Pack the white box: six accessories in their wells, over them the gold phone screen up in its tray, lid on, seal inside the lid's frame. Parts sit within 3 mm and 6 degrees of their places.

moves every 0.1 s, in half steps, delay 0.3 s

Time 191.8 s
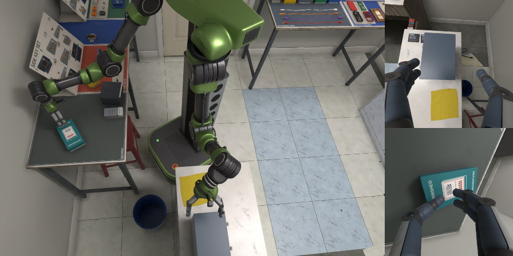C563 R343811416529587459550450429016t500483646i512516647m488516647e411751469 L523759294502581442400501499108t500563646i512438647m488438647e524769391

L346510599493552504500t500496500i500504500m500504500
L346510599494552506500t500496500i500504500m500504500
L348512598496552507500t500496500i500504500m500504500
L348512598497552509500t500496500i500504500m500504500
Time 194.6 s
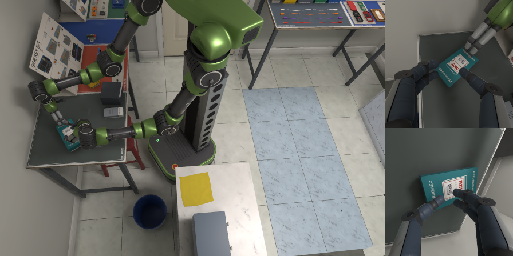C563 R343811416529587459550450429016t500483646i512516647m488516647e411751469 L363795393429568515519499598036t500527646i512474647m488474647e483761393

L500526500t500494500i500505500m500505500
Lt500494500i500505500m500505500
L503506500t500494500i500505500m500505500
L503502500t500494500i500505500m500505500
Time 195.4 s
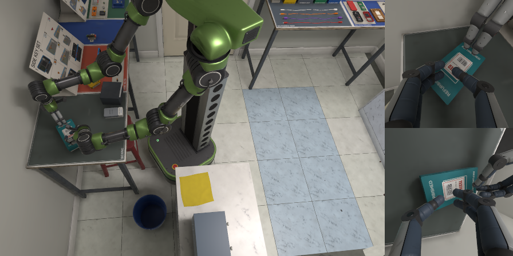C563 R343811416529587459550450429016t500483646i512516647m488516647e411751469 L357811397426564519525500597011t500513646i512485647m488485647e476758392

Li500506500m500506500
Lt500496499i500503499m500503499
L503496500t500493496i500506497m500506497
L504496501t500493496i500506497m500506497
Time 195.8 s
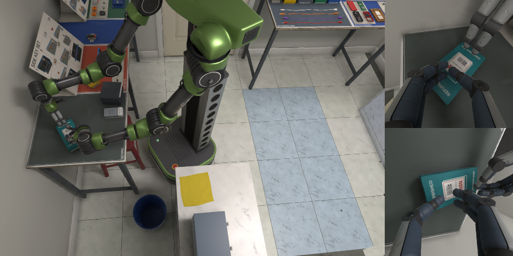C563 R343811416529587459550450429016t500483646i512516647m488516647e411751469 L357811397426564519525500597000t500506646i512492647m488492647e476758392

Lt500490494i500508496m500508496
Lt500495497i500505498m500505498
Lt500499500i500501500m500501500
L503498500i500501500m500501500
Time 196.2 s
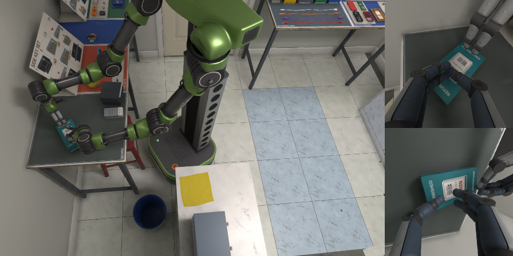C563 R343811416529587459550450429016t500483646i512516647m488516647e411751469 L357811397426564519525500597000t500503644i512495646m488495646e476758392

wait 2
R503506497501500501500 L500510500
R507514493503500503500 L500522500
R508520489 L497530500501500501500
R510522487504500504500 L497530500
R508520489 L497524500
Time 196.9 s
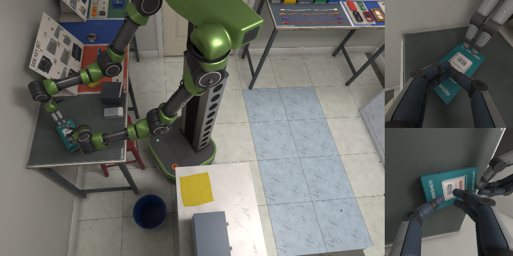C563 R343812416529587460550450429016t500483646i512516647m488516647e411751469 L357812397426564519525500597000t500504645i512495646m488495646e476757392

R507518493 L500518500
R506514494 L501512501
R506510497 L500510500
R506508497 L499510501
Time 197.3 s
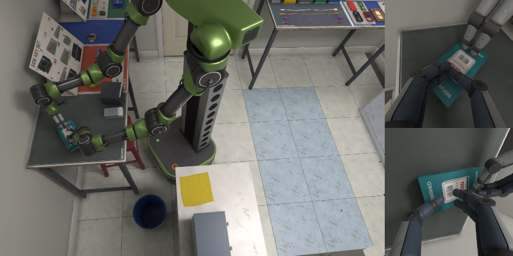C563 R344815414528588461550452428016t500483646i512516647m488516647e411751468 L356816397426564519525500597000t500504645i512495646m488495646e474756392

R503508497 L499512501
R504508496
R504506493
R507506493
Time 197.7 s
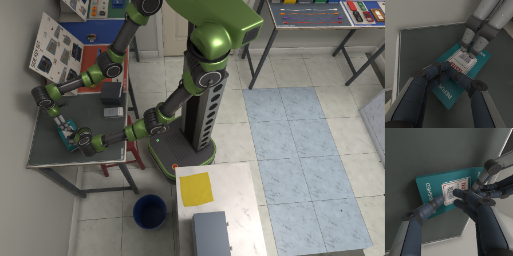C563 R344817413527588461551453428016t500483646i512516647m488516647e412751467 L356817397425564519525500597000t500504645i512495646m488496646e473755391

R508504491500498500500
R510504490t500498501
R511504488t500497501
R511504488500500500500
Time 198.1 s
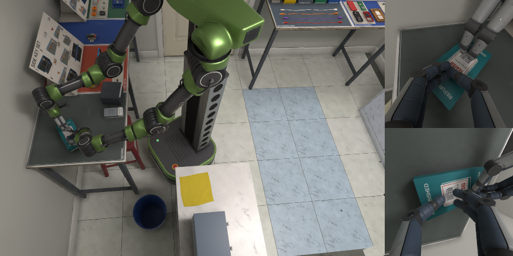C563 R345818413527588461551453428014t500484645i512516647m488516647e411751467 L356818397425563519525500597000t500504645i512495646m488496645e472755391

R512506487
hold
hold
hold
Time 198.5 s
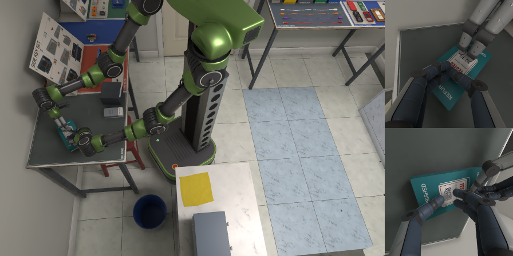C563 R345817411527589462551454428016t500482645i512516647m488516647e412751466 L356818397425564519525500597000t500504645i512495646m488496645e472755391

hold
R508506494t500501501 L503512503
R508504494t500502501 L501514504
R507502496
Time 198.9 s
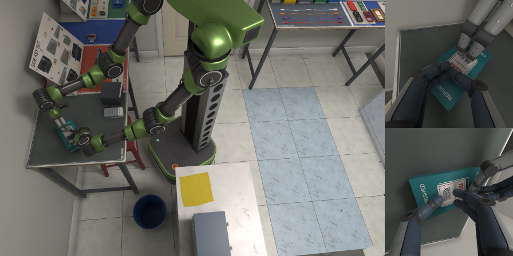C563 R345817411526589463551454427018t500481645i512516647m488516647e412751466 L356818397425564519525501597000t500504645i512495646m488496645e472755391

R507502496t500503500 L503514503m500500501
R506502497 Lt500499499
R506500497t500505499
hold
Rt500506499 L504514504
Rt500507498
R506500497
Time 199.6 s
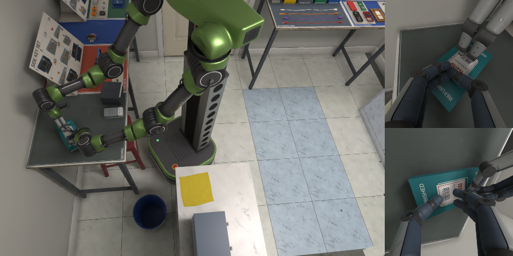C563 R346817411526589462551454428019t500480647i512516647m488516647e412751466 L355818397425563519525500597000t500505645i512495646m488497644e472755391

Rt500508498
Rt500508497 Lm500498501
Rt500509497
hold
Lm500498502
Rt500498501
Rt500495501
hold
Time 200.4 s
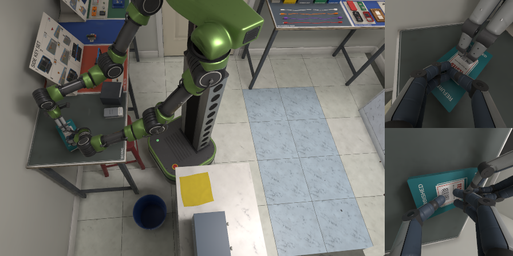C563 R346817411527588462551453428011t500487644i512516647m488516647e413751466 L355818397425563519525500597000t500505645i512495646m488497643e472755391

Lt500499499
hold
R500498500
hold
